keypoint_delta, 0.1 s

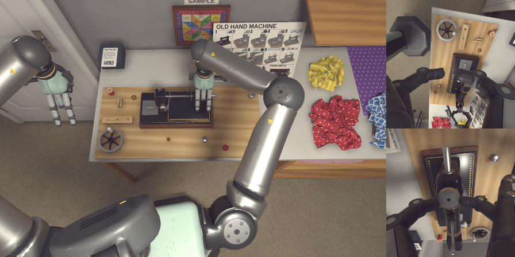R 32 965 519, -2 100 1, 1 1 -100, 27, tips 0 -25 129, 23 83 143, 0 19 131, -23 80 145. L -410 761 392, 0 100 -1, -8 1 100, 16, tips 0 17 129, 23 -103 129, 0 -16 130, -23 -102 129. Base. Camera 1199, -1 94 34, 100 1 0

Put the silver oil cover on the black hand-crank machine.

R500504500501499485500499514t500508496i500506496m500488494r500500500 L500500500500500504500500495t500500500i500501500m500499500r500500500 B500500500
